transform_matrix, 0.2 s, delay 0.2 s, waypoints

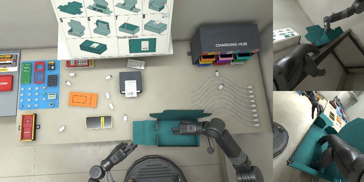R 438 -128 837, 1 1 -100, 9 100 1, 78, tips 14 1 124, 24 94 125, 6 94 125, -10 40 66, -21 39 59. L 368 156 784, 47 -64 -61, -37 49 -79, 65, tips 15 -7 124, 24 -86 125, 6 -87 125, -10 -40 66, -21 -39 60. Base. Camera 421 124 1984, 22 -1 -98, -6 -100 0
right matrix: -0.996 0.089 0.012 0.438 0.089 0.996 0.010 -0.128 -0.011 0.011 -1.000 0.837; gripper: 0.078; thumb: 0.014 0.001 0.124; index: 0.024 0.094 0.125; middle: 0.006 0.094 0.125; ring: -0.010 0.040 0.066; little: -0.021 0.039 0.059
left matrix: -0.805 -0.367 0.466 0.368 -0.593 0.492 -0.638 0.156 0.005 -0.789 -0.614 0.784; gripper: 0.065; thumb: 0.015 -0.007 0.124; index: 0.024 -0.086 0.125; middle: 0.006 -0.087 0.125; ring: -0.010 -0.040 0.066; little: -0.021 -0.039 0.060
base: 0.000 0.000 0.000

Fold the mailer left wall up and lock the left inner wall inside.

right matrix: -0.995 0.098 -0.006 0.436 0.098 0.995 -0.024 -0.127 0.004 -0.024 -1.000 0.826; gripper: 0.083; thumb: 0.013 0.001 0.124; middle: 0.005 0.104 0.126; little: -0.021 0.039 0.060
left matrix: -0.904 -0.288 0.316 0.379 -0.428 0.602 -0.675 0.152 0.005 -0.745 -0.667 0.846; gripper: 0.066; index: 0.025 -0.087 0.126; middle: 0.007 -0.087 0.125
